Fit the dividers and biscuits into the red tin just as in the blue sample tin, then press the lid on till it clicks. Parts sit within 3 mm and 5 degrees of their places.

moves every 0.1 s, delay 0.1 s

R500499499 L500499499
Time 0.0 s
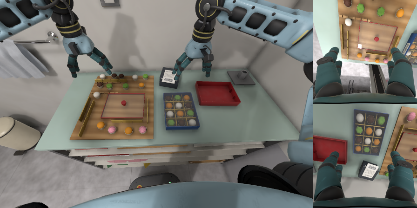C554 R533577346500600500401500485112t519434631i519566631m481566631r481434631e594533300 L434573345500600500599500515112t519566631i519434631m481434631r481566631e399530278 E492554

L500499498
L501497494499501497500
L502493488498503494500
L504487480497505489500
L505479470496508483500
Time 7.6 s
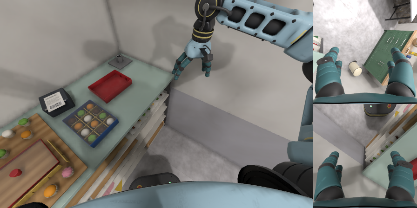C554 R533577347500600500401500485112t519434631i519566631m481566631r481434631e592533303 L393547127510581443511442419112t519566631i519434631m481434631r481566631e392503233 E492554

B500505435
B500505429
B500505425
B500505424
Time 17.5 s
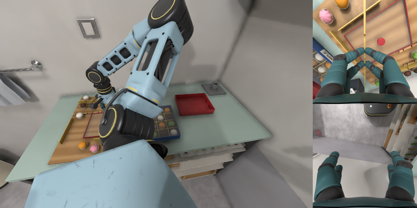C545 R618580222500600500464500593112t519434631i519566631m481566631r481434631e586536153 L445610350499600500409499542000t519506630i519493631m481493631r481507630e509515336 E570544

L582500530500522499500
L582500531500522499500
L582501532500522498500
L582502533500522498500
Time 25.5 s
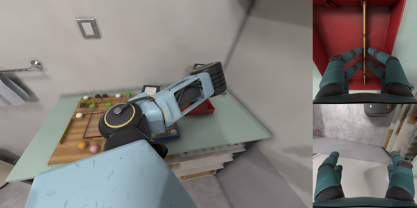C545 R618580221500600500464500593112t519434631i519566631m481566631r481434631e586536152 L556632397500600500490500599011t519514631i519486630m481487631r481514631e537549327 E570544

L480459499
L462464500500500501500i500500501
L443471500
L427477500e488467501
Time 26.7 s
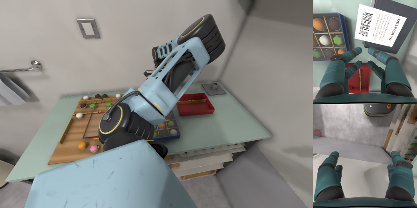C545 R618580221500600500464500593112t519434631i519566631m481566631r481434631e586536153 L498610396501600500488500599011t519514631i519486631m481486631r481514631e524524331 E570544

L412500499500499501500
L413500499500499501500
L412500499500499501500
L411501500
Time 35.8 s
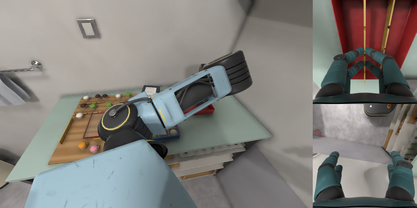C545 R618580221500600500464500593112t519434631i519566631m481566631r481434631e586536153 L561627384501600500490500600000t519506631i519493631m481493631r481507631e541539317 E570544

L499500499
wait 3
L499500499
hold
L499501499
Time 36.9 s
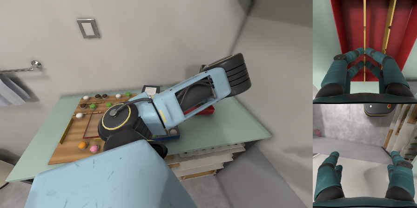C545 R618580221500600500464500593112t519434631i519566631m481566631r481434631e586536153 L561628383500600500490500599000t519506631i519493631m481493631r481507631e542540317 E570544

L499512499
L499512499
L499511500
L499508500
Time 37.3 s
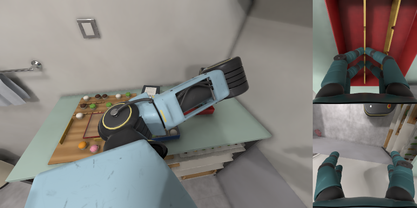C545 R618580221500600500464500593112t519434631i519566631m481566631r481434631e586536153 L561632383500600500490500599000t519506631i519493631m481493631r481507631e542543317 E570544

Lt500491496i500517491m500516492
hold
hold
hold
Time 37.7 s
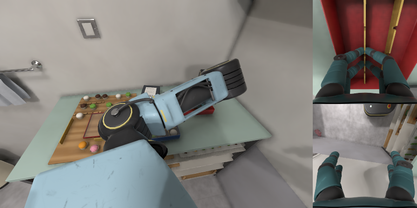C544 R618580221500600500464500593112t519434631i519566631m481566631r481434631e586536153 L562634384500600500490500599000t519506631i519493631m481493631r481507631e542544318 E570544

Lt500493497i500513494m500512494r500489495
Lt500498499i500504498m500504498r500496498
Lt500501500i500499500m500499500r500501500
Lt500503500i500497500m500497500r500503500
Lt500505500i500495500m500495500r500505500
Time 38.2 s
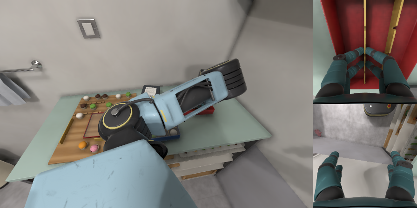C544 R618580222500600500464500593112t519434631i519566631m481566631r481434631e586536153 L562634384500600500490500599000t519508631i519491631m481492631r481508631e542544318 E570544

Lt500506500i500494500m500494500r500506500
Li500496500m500496500
hold
Lr500501500
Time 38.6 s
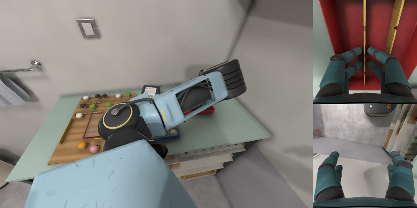C545 R618580221500600500464500593112t519434631i519566631m481566631r481434631e586536153 L561634383500600500490500599012t519514631i519486631m481486631r481514631e542544318 E570544

L499497499
L499494499
L499485499
L498475499
L494464498500502500500
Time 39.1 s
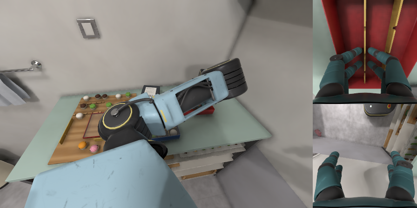C545 R618580221500600500464500593112t519434631i519566631m481566631r481434631e585536153 L561633383500600500490500599012t519514631i519486631m481486631r481514631e542543317 E570544

L485460496500506500500
L468464492500513500500e493465489
L450473487499520500500e489461490
L435481482499526501500e485458491
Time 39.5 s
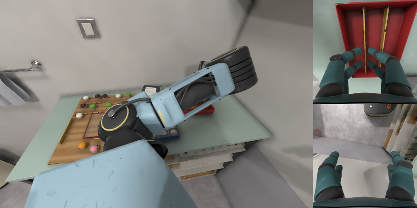C545 R618580221500600500464500593112t519434631i519566631m481566631r481434631e585536153 L557621383501600501496499600012t519514631i519486631m481486631r481514631e541534314 E570544

L425487479499530501500
L421491477500533501500
L419493476500534501500
L417494475500535501500
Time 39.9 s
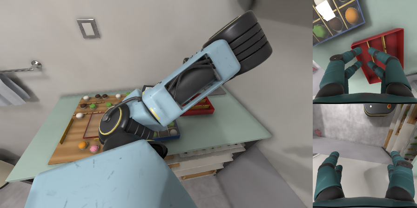C545 R618580221500600500464500593112t519434631i519566631m481566631r481434631e586536153 L535616377501600500527499596012t519514631i519486631m481486631r481514631e535519312 E570544

L415495473499535502500
L416497472499536502500
L417499472499536501500
L419500475499535501500
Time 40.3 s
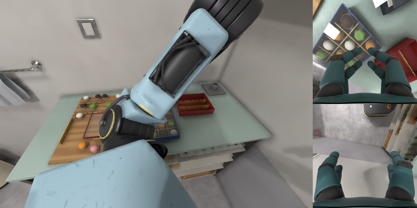C545 R618580221500600500464500593112t519434631i519566631m481566631r481434631e586536153 L508614368501600501562499578012t519514631i519486631m481486631r481514631e522506314 E570544

L420502477499535501500
L421503478500535502500
L423505478500534501500e450492514
L432507477500530501500e463498513
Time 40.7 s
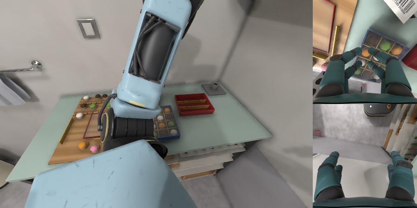C545 R618580222500600500464500593112t519434631i519566631m481566631r481434631e586536153 L482614360501600500588499547012t519514631i519486631m481486631r481514631e502498319 E570544

L444510476500525502500e474503513
L463511481500517502500e483504512
L478512487500510502500e491506511
L490509494e498506509
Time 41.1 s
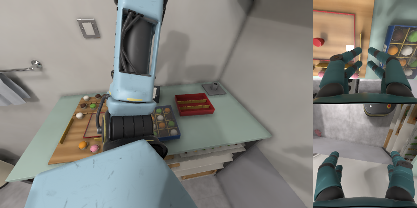C545 R618580222500600500464500593112t519434631i519566631m481566631r481434631e586536153 L463617353501600500598499519012t519514631i519486631m481486631r481514631e491497323 E570544

L495506497e503505507
hold
hold
hold
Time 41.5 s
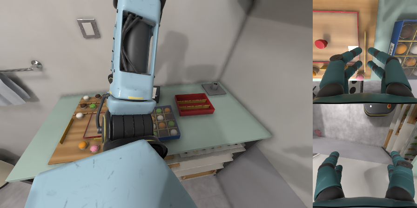C545 R618580222500600500464500593112t519434631i519566631m481566631r481434631e586536153 L460619352500600500599500515012t519514631i519486631m481486631r481514631e490499326 E570544

hold
L499503500
L499509500
L499519501
L498527501
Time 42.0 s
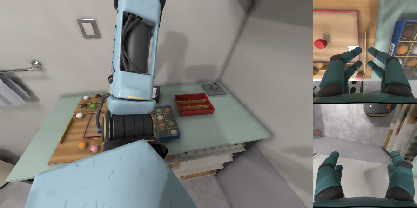C545 R618580222500600500464500593112t519434631i519566631m481566631r481434631e586536153 L460620352500600500599500515012t519514631i519486631m481486631r481514631e489499327 E570544

L498530501
L499528500
L500519499
L500510499
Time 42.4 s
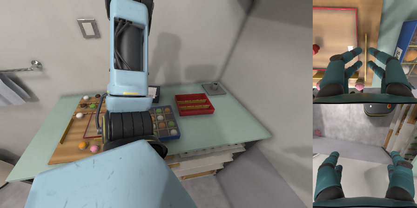C545 R618580222500600500464500593112t519434631i519566631m481566631r481434631e586536153 L460630352500600500599500515012t519514631i519486631m481486631r481514631e482504333 E570544

hold
hold
hold
L499500499
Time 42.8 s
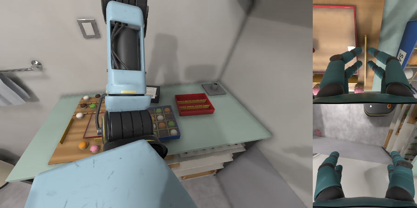C545 R618580222500600500464500593112t519434631i519566631m481566631r481434631e586536153 L460632352500600500599500515012t519514631i519486631m481486631r481514631e480505335 E570544

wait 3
L500500498t500495500i500505500m500504500r500495500
hold
L500501498t500495500i500505500m500504500r500495500
Lt500495500i500505500m500504500r500495500
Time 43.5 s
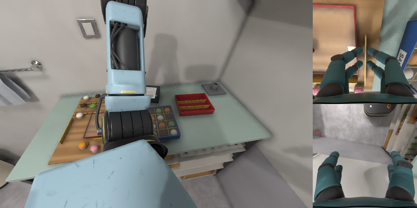C545 R618580222500600500464500593112t519434631i519566631m481566631r481434631e586536153 L460633352500600500599500515006t519511631i519489631m481488631r481511631e479506335 E570544

Lt500495500i500505500m500504500r500495500
L500499499t500499500i500501500m500504500r500495500
L500497499t500498499i500503499m500502499r500497499
L499493499t500494497i500510495m500508496r500492496
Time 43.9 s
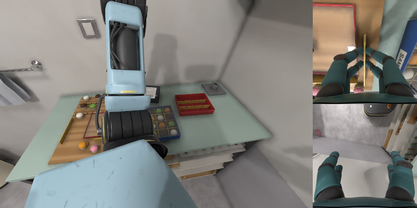C545 R618580222500600500464500593112t519434631i519566631m481566631r481434631e586536153 L460633352500600500599500515000t519508632i519491632m481491631r481508632e479506335 E570544

L499481499t500490495i500516492m500514493r500486492
L499469500t500489495i500517491m500516492r500485492
L503459501
L510456505
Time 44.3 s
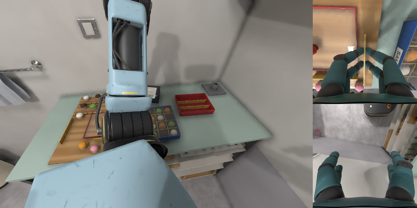C545 R618580222500600500464500593112t519434631i519566631m481566631r481434631e586536153 L460628352500600500599500515000t519507631i519493631m481492631r481506631e483502331 E570544

L526461513e550491473
L543469522499501499500e553499477
L559481527e553506482
L569489529
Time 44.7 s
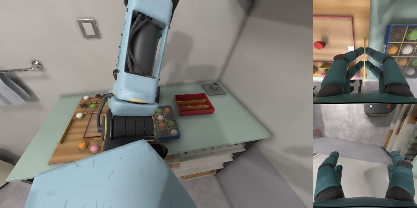C544 R618580222500600500464500593112t519434631i519566631m481566631r481434631e586536153 L467614356500600500599500515000t519506631i519493631m481492631r481506631e498498323 E570544

L574495530500501499500
L576498531500502499500
L577500532
L578500533
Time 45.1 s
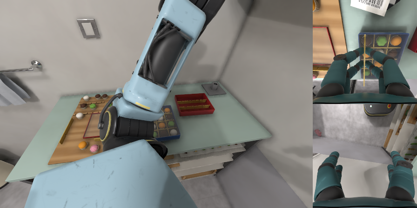C545 R618580222500600500464500593112t519434631i519566631m481566631r481434631e586536153 L490612366499600500599501514000t519506631i519493631m481492631r481506631e514503318 E570544

L579500533
L579500533500501498500
L578502532
L577504532501502498500
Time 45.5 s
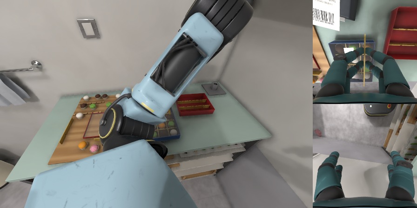C545 R618580222500600500464500593112t519434631i519566631m481566631r481434631e586536153 L515612378499600499599501513000t519506631i519493631m481492631r481506631e525511317 E570544

L576508531
L574512531
L568515527
L558517523e510549520
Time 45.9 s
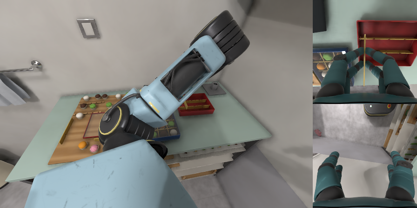C545 R618580221500600500464500593112t519434631i519566631m481566631r481434631e586536153 L540614389499600499599501511000t519506631i519493631m481492631r481506631e532524322 E570544

L541517516e507542514
L524516509501501498500e505532510
L511512504
L504507501
